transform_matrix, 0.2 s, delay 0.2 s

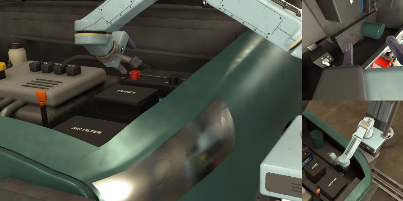R 659 10 321, 0 -71 -71, 1 -71 71, 72. Base. Camera -132 1188 724, 48 -81 -34, -87 -49 -6
matrix: 1.000 0.009 -0.003 0.659 0.004 -0.706 -0.708 0.010 -0.008 0.708 -0.706 0.321; gripper: 0.072
base: 0.000 0.000 0.000

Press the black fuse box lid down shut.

done
